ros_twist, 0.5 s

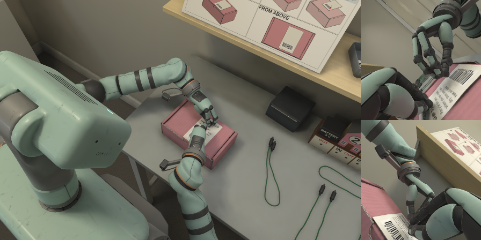R 453 -23 897, 62 21 -75, 71 26 66, 0, tips 13 32 104, 18 44 106, 4 44 105. L 507 -21 881, -9 -53 -84, 15 83 -54, 0, tips 10 -40 103, 18 -39 104, 3 -43 106. Base. Camera 58 -254 1653, 43 34 -83, 63 -78 0

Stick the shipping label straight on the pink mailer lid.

right_twist: {linear: {x: 0.008, y: 0.000, z: -0.043}, angular: {x: -0.04, y: 0.14, z: 0.19}}
right_gripper: {position: 0.000}
right_thumb: {thumb_x: 0.006, thumb_y: 0.048, thumb_z: -0.023}
right_index: {index_x: -0.006, index_y: -0.031, index_z: -0.017}
right_middle: {middle_x: 0.000, middle_y: -0.016, middle_z: -0.009}
left_twist: {linear: {x: 0.010, y: -0.002, z: 0.002}, angular: {x: 0.00, y: 0.00, z: 0.00}}
left_gripper: {position: 0.000}
left_thumb: {thumb_x: -0.002, thumb_y: 0.014, thumb_z: 0.005}
left_index: {index_x: 0.001, index_y: -0.009, index_z: 0.004}
left_middle: {middle_x: 0.001, middle_y: -0.004, middle_z: 0.002}
cmd_vel: {linear: {x: 0.000, y: 0.000}, angular: {z: 0.000}}
